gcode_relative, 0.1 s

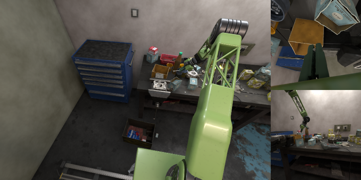R 1020 -86 202, 13 53 -84, -97 -12 -22, 3. Base. Camera 17 207 995, 64 11 -76, 17 -99 0

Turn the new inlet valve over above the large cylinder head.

G91 G1 X-7.4 Y24.6 Z1.8 A4.2 B2.4 C-0.6 S0.0
